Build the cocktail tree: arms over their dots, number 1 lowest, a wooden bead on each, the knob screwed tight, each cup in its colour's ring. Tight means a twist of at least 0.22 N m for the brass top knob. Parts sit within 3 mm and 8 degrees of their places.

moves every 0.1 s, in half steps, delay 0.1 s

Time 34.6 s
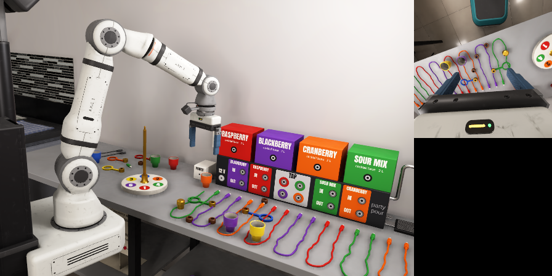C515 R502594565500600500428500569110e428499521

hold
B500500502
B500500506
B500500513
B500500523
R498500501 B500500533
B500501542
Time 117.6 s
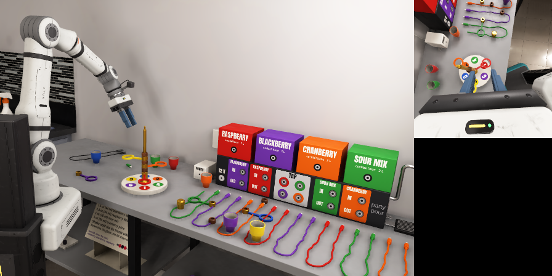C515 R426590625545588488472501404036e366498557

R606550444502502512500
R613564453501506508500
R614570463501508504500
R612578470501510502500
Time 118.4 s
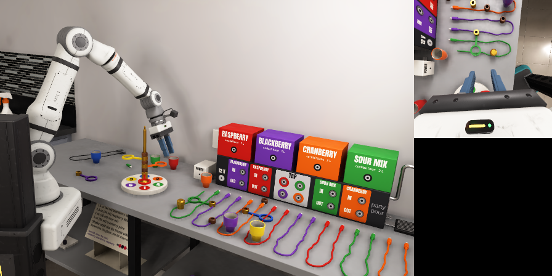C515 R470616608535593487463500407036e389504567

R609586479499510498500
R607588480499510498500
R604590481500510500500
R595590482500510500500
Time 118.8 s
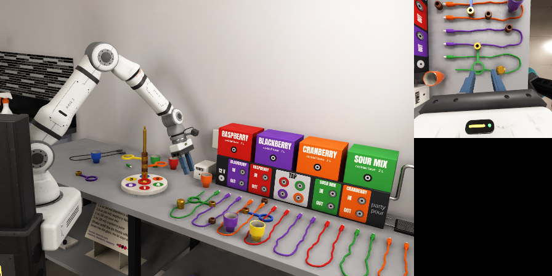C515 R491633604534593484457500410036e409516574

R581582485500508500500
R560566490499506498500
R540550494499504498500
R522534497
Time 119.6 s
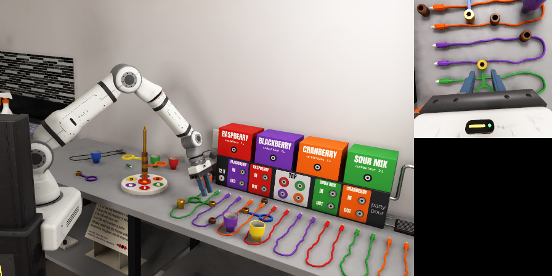C515 R508652600533593482452500413036e429534578

hold
hold
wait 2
R499510503
R498522505502502499487
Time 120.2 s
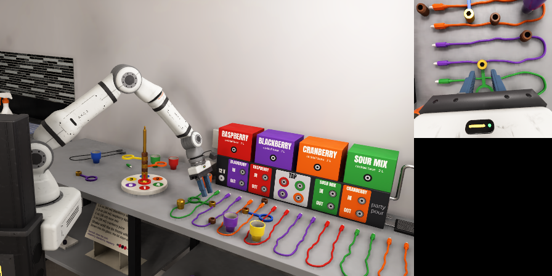C515 R508652600533593482452500413036e429534578

R498536505
R499538503
R498534501
R501524502
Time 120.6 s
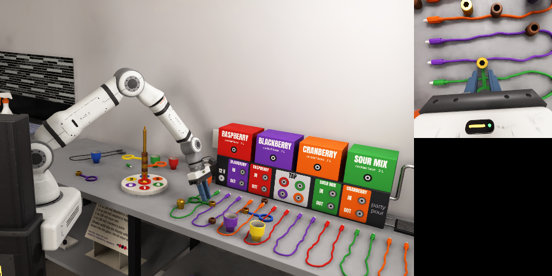C515 R508659601533593482451501413023e431537580

R501514502
R500510500
hold
hold
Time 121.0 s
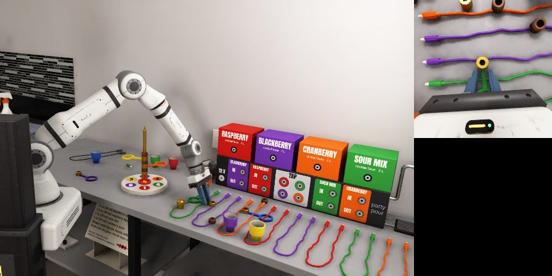C515 R508662601533593482451501413023e433540581

hold
R500498500500500500477
hold
hold
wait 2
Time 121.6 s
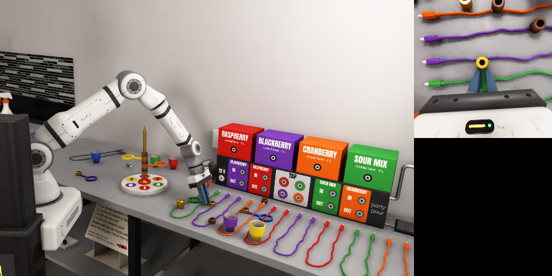C515 R508662601533593482451501413010e433540581

hold
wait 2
R500492500
R498484501500502500500
R492474503500512500500
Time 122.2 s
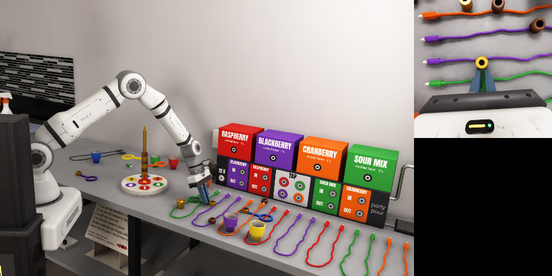C515 R508661601533593482451501413009e432539581

R483468506501526502500
R472456512501542502500
R463448515498554501500
R455444518498564501500
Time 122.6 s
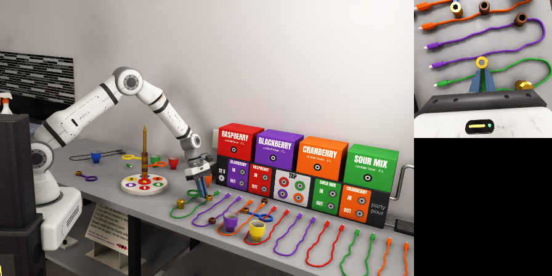C515 R504654603528593476434501425009e430536581

R452442521500572500500
R450440521500574500500
R448440522500574500500
R449442524501574502500
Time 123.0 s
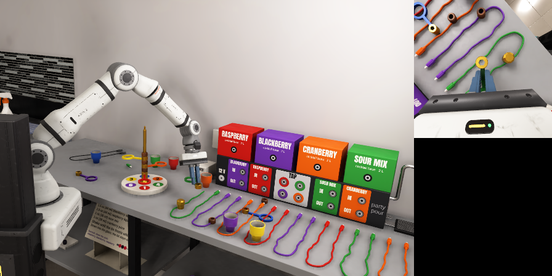C515 R494642607514593465406501466009e425533584

R450442526501574502500
R450440526501574502500
R448440527501574502500
R448438528501574502500
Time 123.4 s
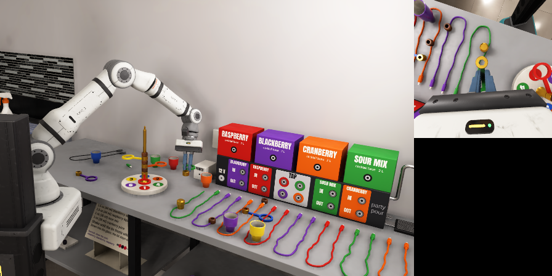C515 R484631612495593463401501517009e422531586

R449438530500574500500
R448436533500576500500
R448436533501574502500
R450434534501574502500
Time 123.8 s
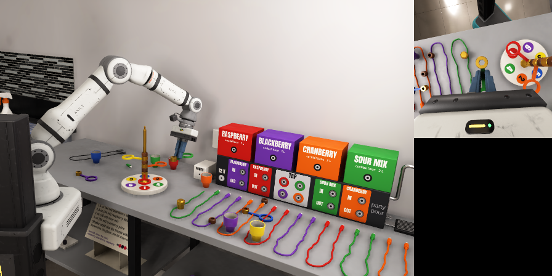C515 R473618618477593471423501564009e418527584

R450434534501574502500
R449432537500574500500
R449432537500574500500
R452432538501574502500
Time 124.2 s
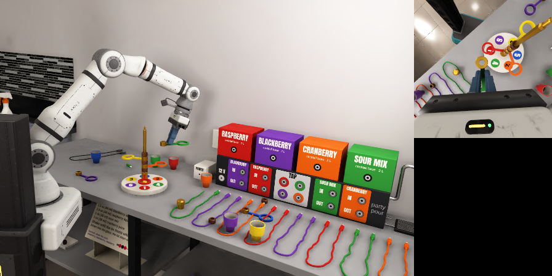C515 R463604625466593486464501593009e413521581

R453434535501574502500
R457438534501568502500
R462446530500558500500
R472460522500544500500
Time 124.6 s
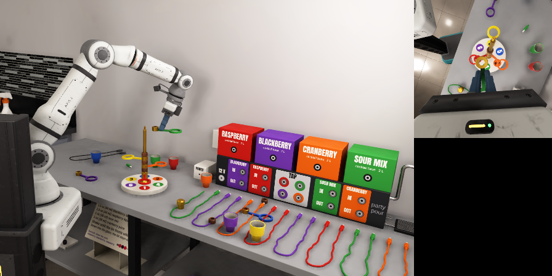C515 R454592633463593504513501599009e405514576

R481474517500532500500
R487484511501520502500
R490490508500512500500
R493494505500506500500
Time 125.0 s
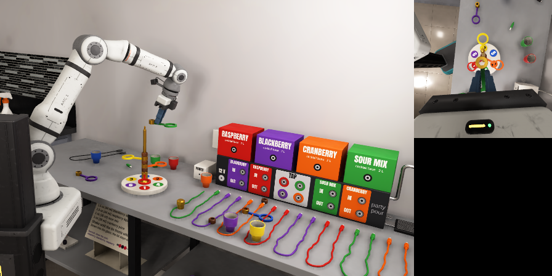C515 R450587636464593512533501595009e400510573

R494496502500504500500
R498500501
hold
hold
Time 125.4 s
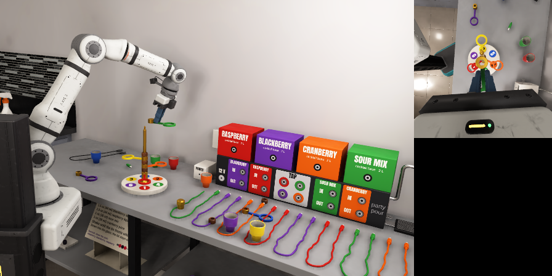C515 R449586636465593513535501594009e399509572

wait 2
R491500503499500496500
R481500507500500494500
R470502510499498490500
R466504512496498489500
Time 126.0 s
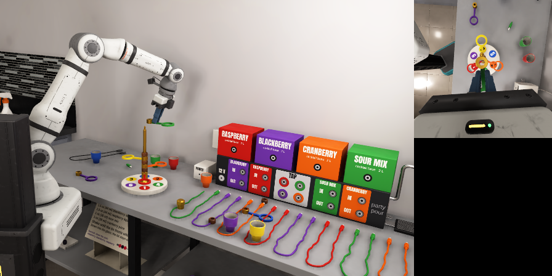C515 R447586637467594512535500594009e397509572

R470508512
R479510507498500494500
R492516503
R497520499
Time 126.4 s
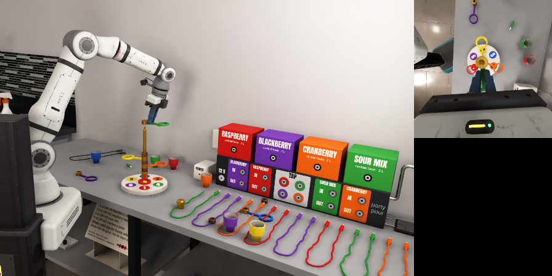C515 R441588639473596510534500594009e392507572

R500524500
R500524500
R500522500
R502522499
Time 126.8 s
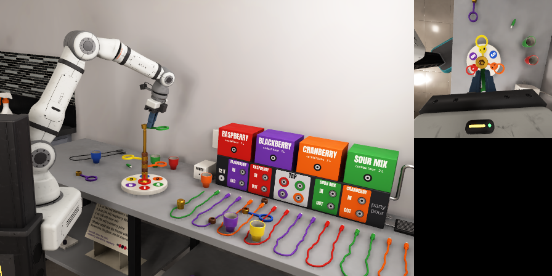C515 R441593639473596510534500594009e393507572

R502524499
R500528500
R500526500
R500522500
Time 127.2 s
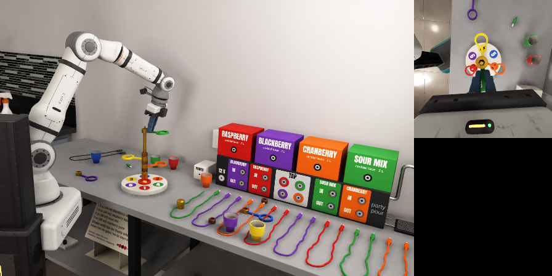C515 R441598639473596510534500594009e394508573

R500514500
R500510500
hold
hold
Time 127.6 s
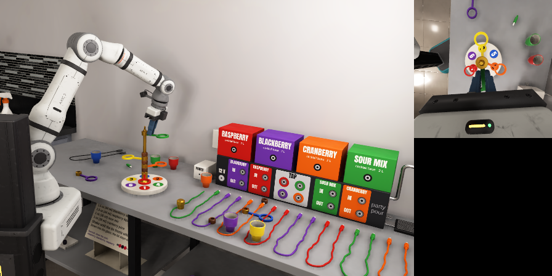C515 R441601639473596510534500594009e395508574

hold
R500510500
R500526500
R500554500
R500572500
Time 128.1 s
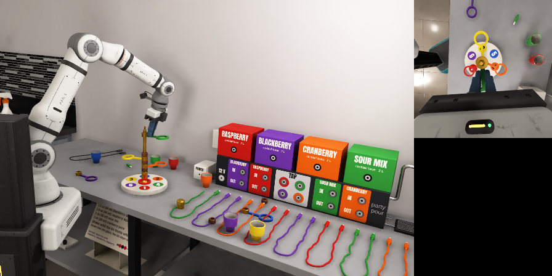C515 R441603639473596510534500594009e396509575

R500574500
R500560500
R500542500
R500528500
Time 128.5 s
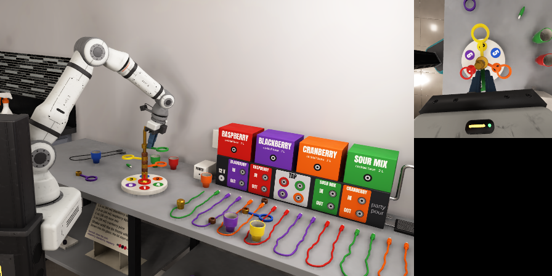C515 R441617639472596510534500594009e400512578

R500516500
R500508500
hold
R500502500
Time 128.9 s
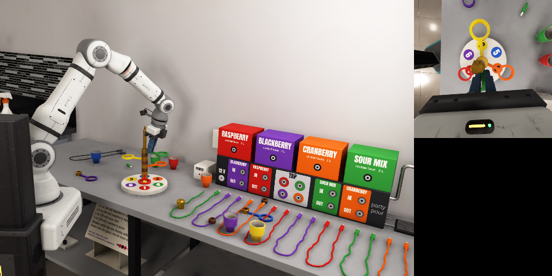C515 R441621639472596510534500594009e401513580

hold
hold
R500502500500500500517
hold
hold
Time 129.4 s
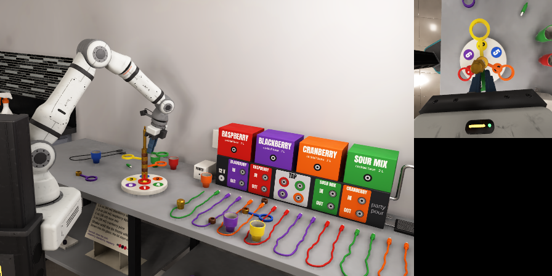C515 R441621639472596510534500594009e401513580

hold
hold
hold
hold
hold
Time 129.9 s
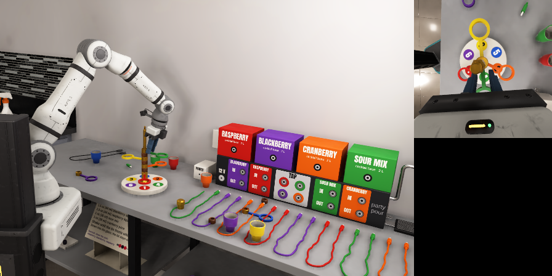C515 R441622639472596510534500594026e401514580

R504488499
R509474495
R519458483501494502500
R533452467501486504524
R551462444503472508500
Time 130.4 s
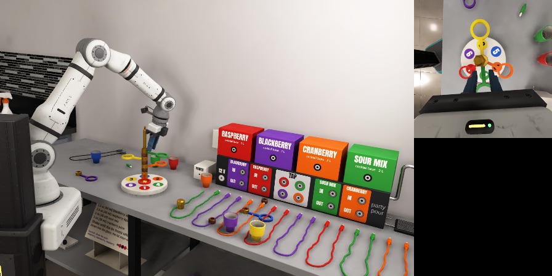C515 R443617638472595510533500594026e401513578

R564480423502458512500
R572500403501448515500
R577514393500442517500
R580526390498438518500
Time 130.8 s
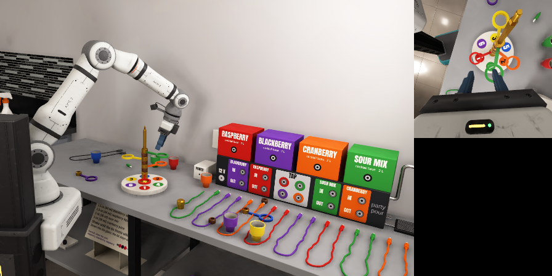C515 R455612624463593503507500600046e408515574

R581536392496436518500
R584544393495434516500
R584548395493432515500
R587554398491430511500
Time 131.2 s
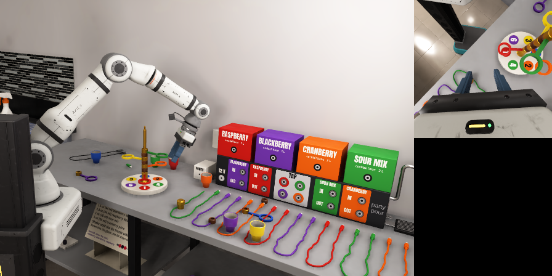C515 R472618602455588484464499593050e424526573

R589560403489430510500
R591564407488428508500
R592568411488428508500
R590568418487430506500
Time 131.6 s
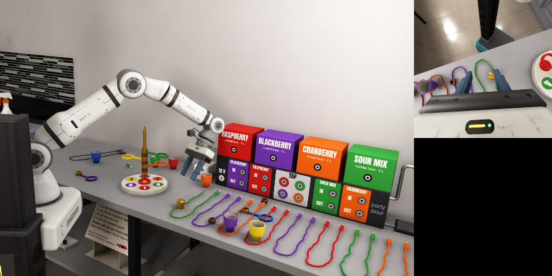C515 R489630582461582458425499566050e436539573

R586568426489434504500
R574560438490444501500
R559552450491454499500
R543540464493466498500
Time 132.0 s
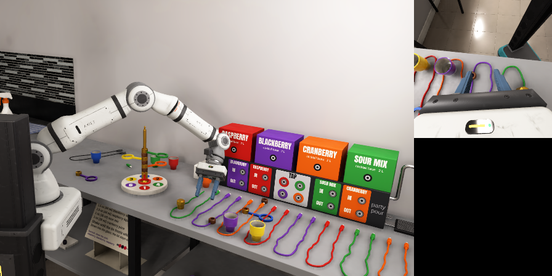C515 R506643566481577439404498528050e443550573

R530530477496476499500
R518522485497486499500
R509516490499492498500
R503510497
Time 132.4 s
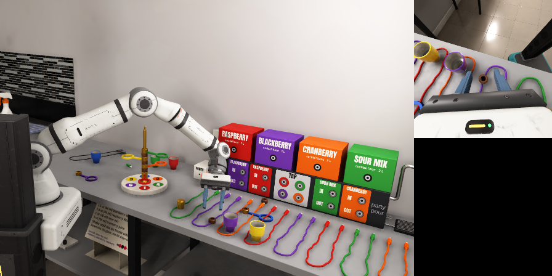C515 R513650560492574434401499511050e445554572

R502506499
hold
hold
hold
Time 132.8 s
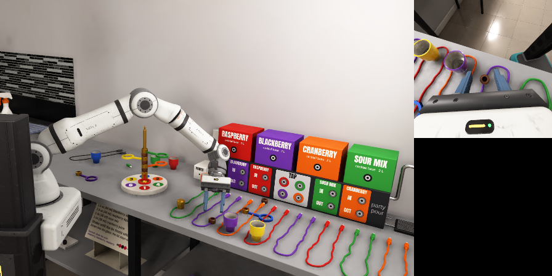C515 R513651560494574434400500509050e445554572

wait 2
R498510501
R496524501500500500491
R496538501
R499542503
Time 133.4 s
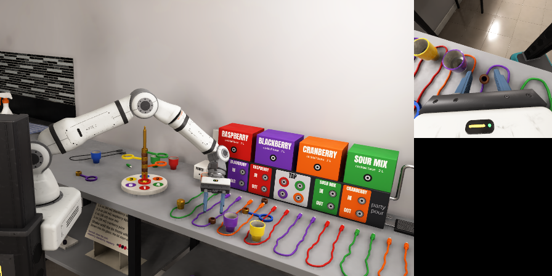C515 R513653560494575434400500509050e446555572

R499536503
R500526500
R500516500
R500508500
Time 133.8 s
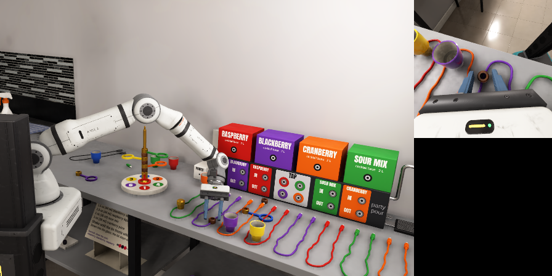C515 R513660560494574434400500509041e448560573

R500504500
hold
R500500500500500500460
hold
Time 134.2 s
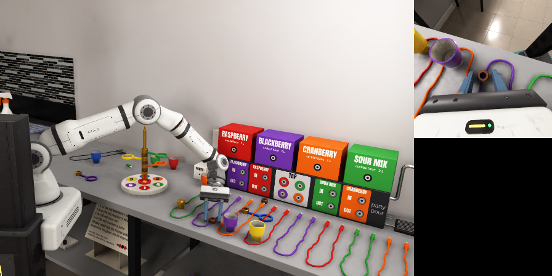C515 R513662560494575434400500509041e448560573

hold
hold
hold
hold
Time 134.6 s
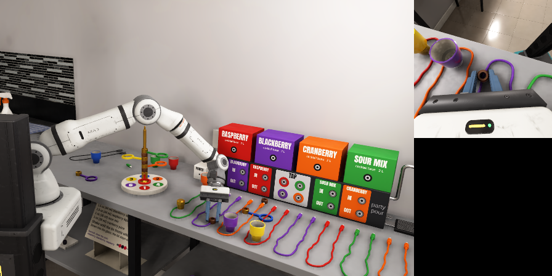C515 R513662560494575434400500509027e448560573

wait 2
R498490501
R497480503500498500500
R489466517500494500500
R478454533500488500500
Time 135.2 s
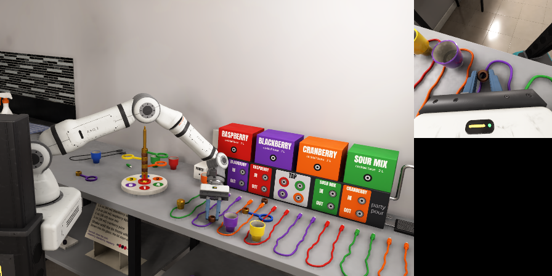C515 R512659561494575434400500508026e447559573

R465438557500480500500
R453424573500474500500
R445416585500470500500
R442414590498470501500
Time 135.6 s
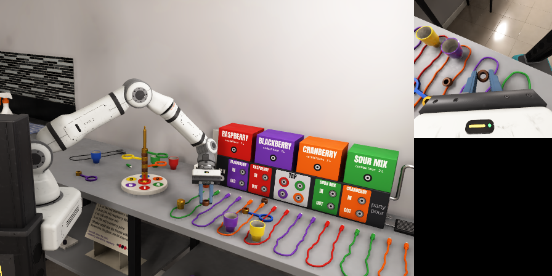C515 R505646573505575434400500493026e439547578

R439416593498470501500
R437418594500470500500
R435418592500472500500
R433418593500474500500
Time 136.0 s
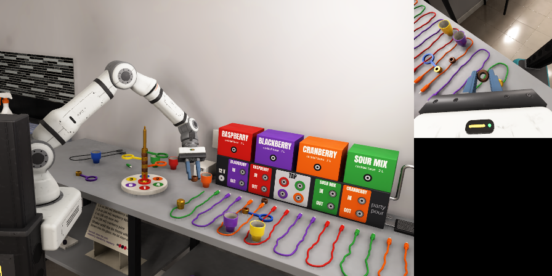C515 R492629591519574436404500472026e423532585

R433422595501474502500
R432424596501476502500
R429424594500478500500
R427426595500478500500
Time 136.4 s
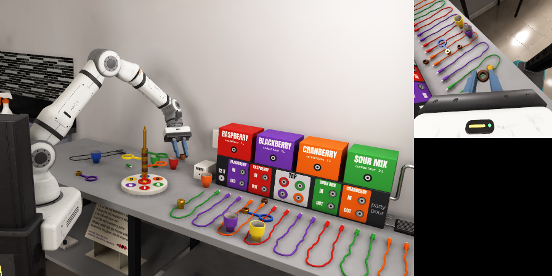C515 R479613611530574440410500456026e408522588

R427426595500478500500
R425428594500478500500
R425430594500480500500
R422432593501480502500
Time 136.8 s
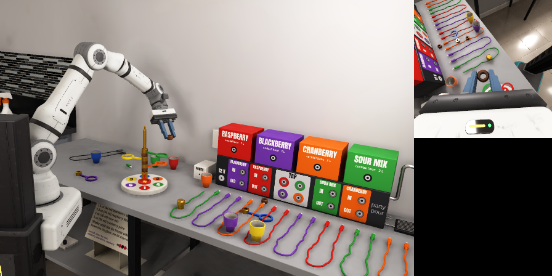C515 R463599630539574445419500442026e395516591

R422438586501482502500
R427446576500484500500
R437462558500486500500
R450478539500490500500
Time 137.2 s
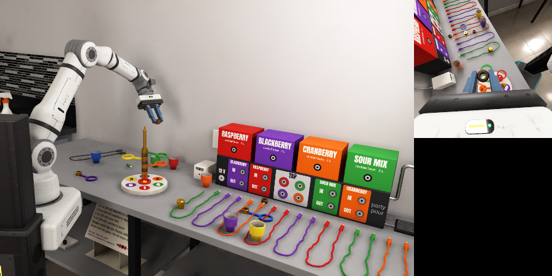C515 R448586647545574451426500432026e385515594

R465492521
R477500508500498500500
R488504502
R494504500
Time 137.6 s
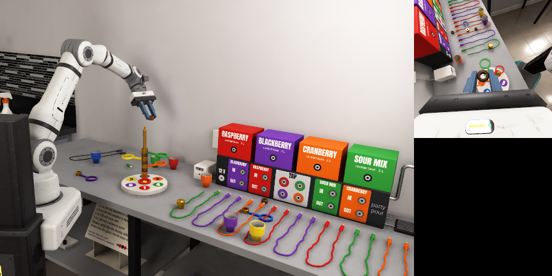C515 R441585650547574452429500430026e381514595

R496502499
hold
hold
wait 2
R496500489
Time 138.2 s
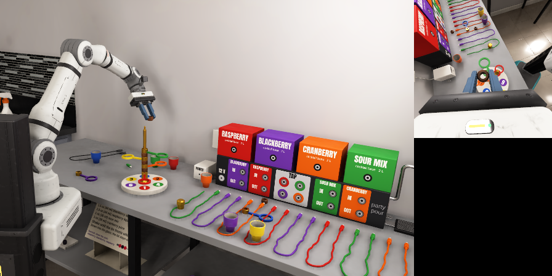C515 R441585650547574452429500430026e381514595

R490502476
R484502459
R480504454
R484506459
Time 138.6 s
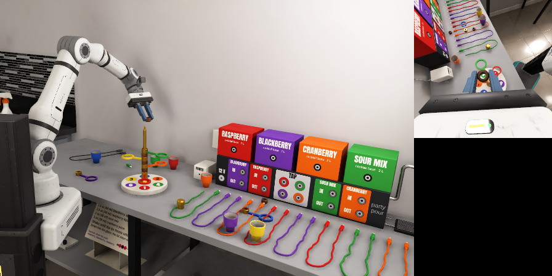C515 R438586645547574452429500430026e379512592

R489510474
R494514487
R497520497
R500524500
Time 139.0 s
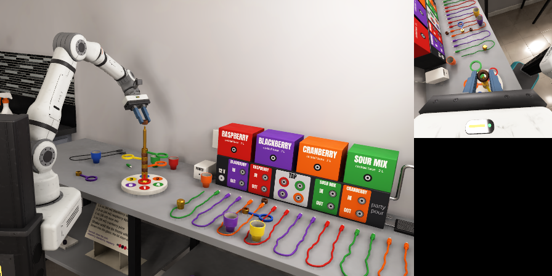C515 R436588640547574452429500430026e378509587

R500524500
R500524500
R500524500
R500530500
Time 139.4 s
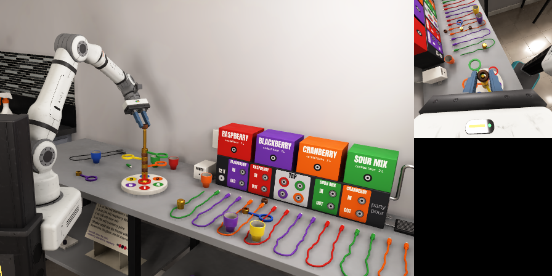C515 R436593640547574452429500430026e378510589

R502538499
R500556500
R500572500
R500574500
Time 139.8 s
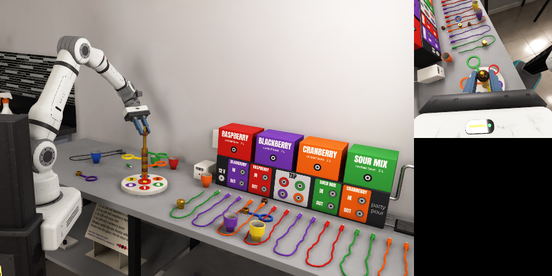C515 R436603640547574452429500430026e379512592

R500562500
R500542500
R500528500
R500516500
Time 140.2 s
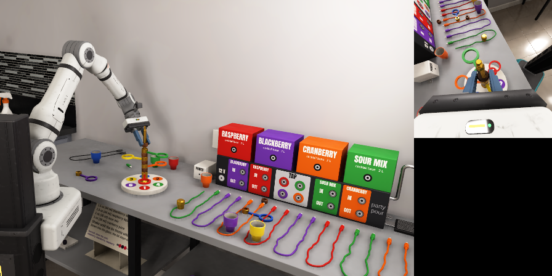C515 R436614640547574452429500430026e382516597

R499510498
hold
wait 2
R500500500500500500516
hold
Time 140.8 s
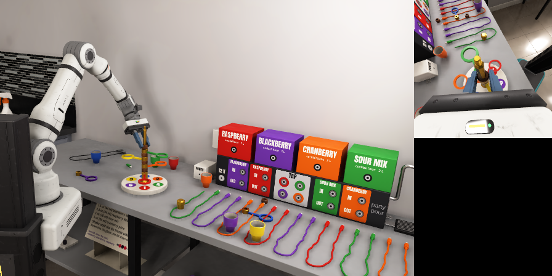C515 R436616640547574452429500430026e382516598

hold
hold
hold
hold
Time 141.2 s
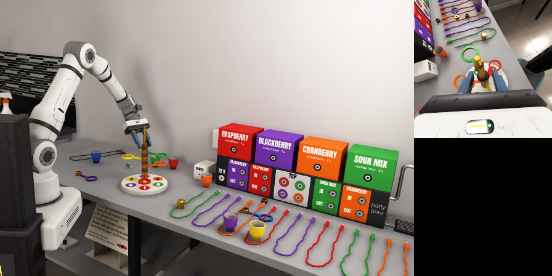C515 R436616640547574452429500430042e382517598

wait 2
R494490506
R487478513
R475458526
R468440535501498502508
R469416538501494502500
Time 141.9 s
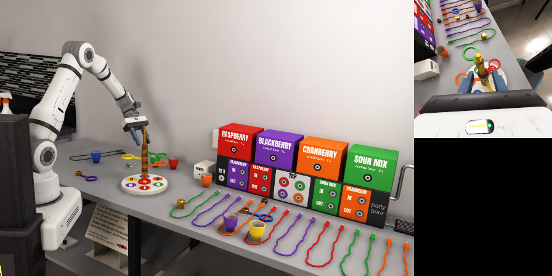C515 R434612643547574452429500430042e380516598

R479400532504492505500
R506398511506486506500
R534406488510482509500
R562426466510478511500
